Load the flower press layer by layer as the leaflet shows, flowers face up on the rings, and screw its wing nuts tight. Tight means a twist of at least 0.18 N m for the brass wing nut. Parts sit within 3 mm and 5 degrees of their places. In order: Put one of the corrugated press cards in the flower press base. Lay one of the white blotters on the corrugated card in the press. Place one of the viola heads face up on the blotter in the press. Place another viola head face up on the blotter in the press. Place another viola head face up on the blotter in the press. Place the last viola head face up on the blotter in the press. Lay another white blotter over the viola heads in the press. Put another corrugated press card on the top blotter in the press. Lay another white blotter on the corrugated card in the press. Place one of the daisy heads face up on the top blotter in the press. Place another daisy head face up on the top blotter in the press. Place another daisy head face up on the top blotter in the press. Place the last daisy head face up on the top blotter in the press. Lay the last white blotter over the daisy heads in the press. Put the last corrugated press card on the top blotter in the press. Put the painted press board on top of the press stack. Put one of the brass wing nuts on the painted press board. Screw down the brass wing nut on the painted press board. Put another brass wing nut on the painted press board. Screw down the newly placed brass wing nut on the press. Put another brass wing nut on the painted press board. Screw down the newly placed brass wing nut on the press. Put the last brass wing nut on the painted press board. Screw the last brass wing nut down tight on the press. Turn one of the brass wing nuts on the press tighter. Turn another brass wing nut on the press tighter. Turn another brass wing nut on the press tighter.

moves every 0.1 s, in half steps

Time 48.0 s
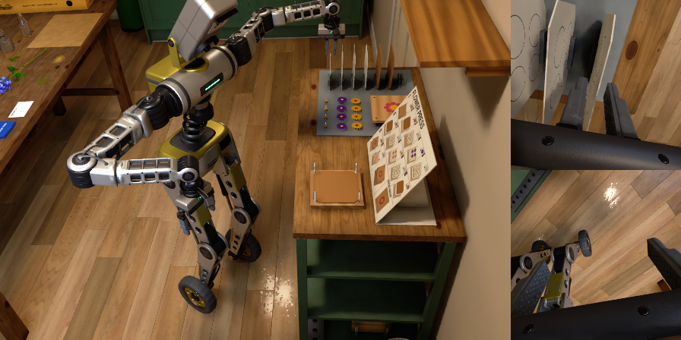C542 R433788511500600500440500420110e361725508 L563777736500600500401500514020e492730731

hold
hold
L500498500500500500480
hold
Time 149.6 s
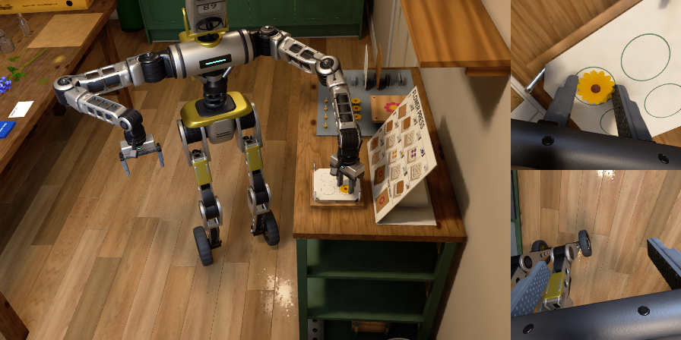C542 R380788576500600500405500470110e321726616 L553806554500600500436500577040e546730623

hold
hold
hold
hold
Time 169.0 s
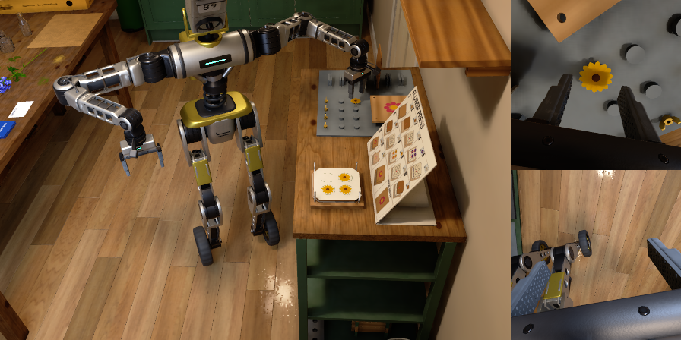C542 R380788576500600500405500470110e321726616 L585804693500600500420500439052e532742741

L500514500
L500528500
L500532500
L500526500e504496498
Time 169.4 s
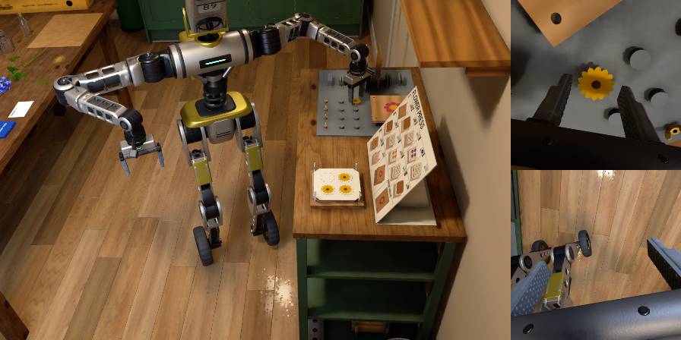C542 R380788576500600500405500470110e321726616 L585809693500600500420500439052e532742740

L500516500e502494501
Le502494501
hold
hold
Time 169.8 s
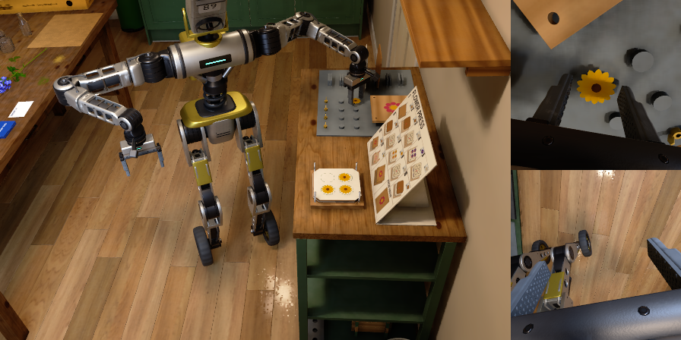C542 R380788576500600500405500470110e321726616 L585811693500600500421500439052e533741740

L498500499500500500487
hold
L500500500
hold
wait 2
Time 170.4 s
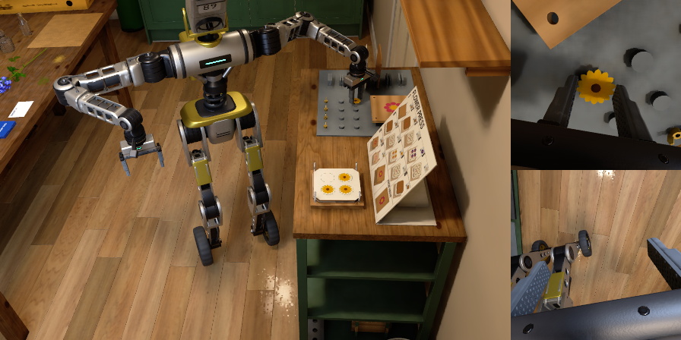C542 R380788576500600500405500470110e321726616 L585811693500600500421500439040e533741740

L500468497
L496438492
L486428467e507490498
L476438438
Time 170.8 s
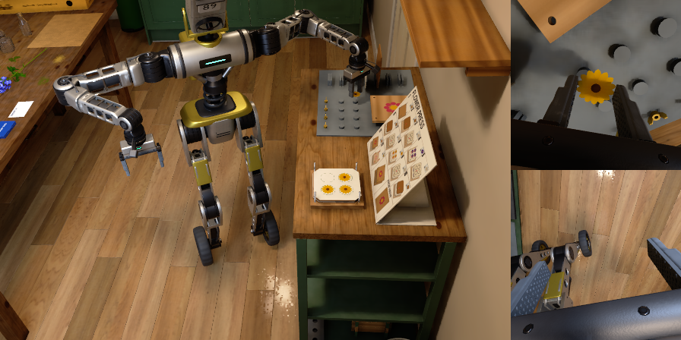C542 R380788576500600500405500470110e321726616 L583798688500600500421500439040e533739741

L469462416
L464486404500498500500
L460496398e556500456
L460496398e560498448
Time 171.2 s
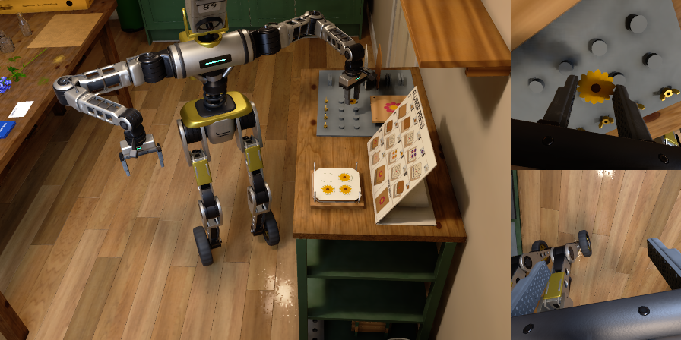C542 R380788576500600500405500470110e321726616 L575795667501600500421501439040e543738734

L462496400e563492438
L462498400e564486431
L462498397499498502500e564476421
L460498398e561472410
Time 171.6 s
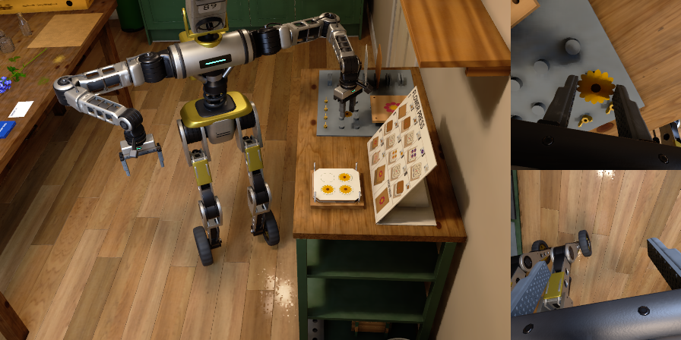C542 R380788576500600500405500470110e321726616 L568794647500600500421500438040e557734718

L460498398
L462496400
L460496398
L460496398500498500500
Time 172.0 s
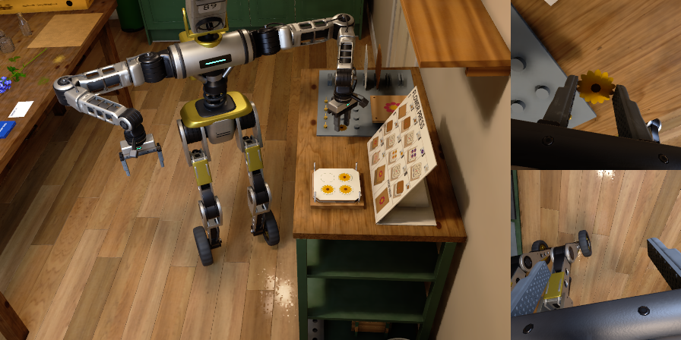C542 R380788576500600500405500470110e321726616 L559794622500600500422500438040e568726696

L460496398
L463496398e505466386
L463498398e493468384
L462498400
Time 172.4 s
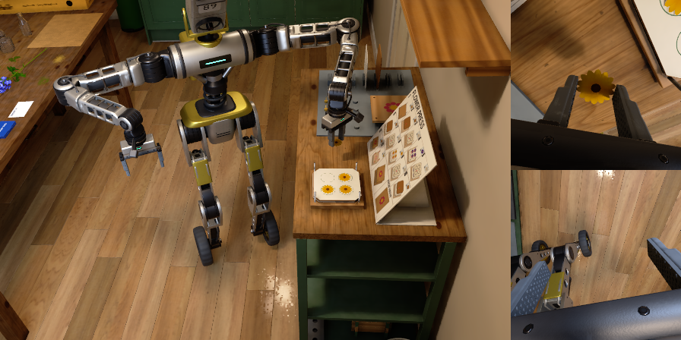C542 R380788576500600500405500470110e321726616 L551793600500600501422501437040e570719670

L460496398
L460496398499498502500
L462502400
L464514406
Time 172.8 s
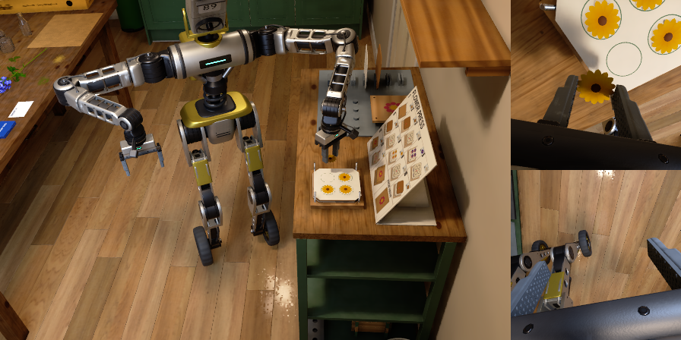C542 R380788576500600500405500470110e321726616 L542793578500600501423500436040e563717647

L475542434498500499500e463514429
L487564466
L498560490
L503540500
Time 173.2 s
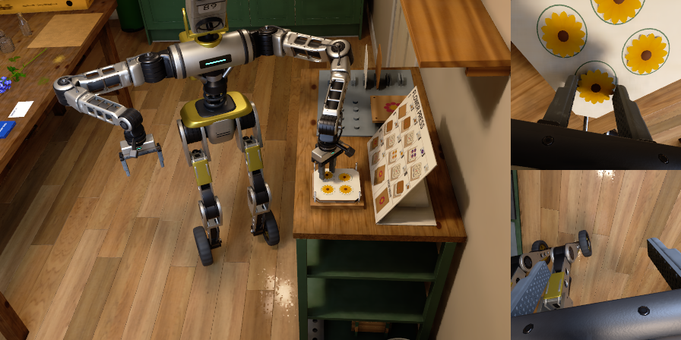C542 R381788576500600500405500470110e321726616 L540805571500600501423500436040e557722636

L503518500
L500504500
hold
hold
hold
